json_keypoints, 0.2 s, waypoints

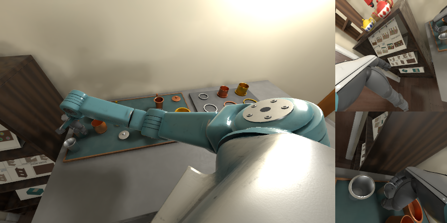R 671 -99 847, 0 0 -100, 99 17 0, 40, tips 15 18 124, 21 74 125, 4 73 125. L 516 257 1015, 0 0 -100, -100 0 0, 96, tips 15 12 123, 21 -106 124, 4 -106 125. Base. Head -52 45. Camera 133 -64 1328, 44 -55 -71, -79 -62 0
{"right": {"points": [670.5, -99.0, 966.9, 641.0, -104.1, 846.8, 700.4, -93.8, 846.9], "thumb": [15.2, 18.2, 124.0], "index": [21.4, 73.8, 125.1], "middle": [4.0, 73.4, 124.8]}, "left": {"points": [516.1, 257.1, 1134.7, 458.0, 257.0, 1014.7, 574.0, 257.0, 1014.7], "thumb": [15.2, 12.0, 123.1], "index": [21.2, -105.7, 124.2], "middle": [4.1, -106.2, 125.3]}, "base": [0.0, 0.0, 0.000], "head": [-0.904, 0.787]}

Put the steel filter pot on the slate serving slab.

{"right": {"points": [670.4, -99.0, 978.9, 648.4, -102.8, 858.8, 693.0, -95.0, 858.9], "thumb": [16.2, 32.8, 121.5], "index": [21.1, 62.9, 122.9], "middle": [4.0, 69.4, 123.5]}, "left": {"points": [516.0, 257.2, 1134.8, 458.0, 257.0, 1014.8, 574.0, 257.1, 1014.8]}, "head": [-0.903, 0.786]}
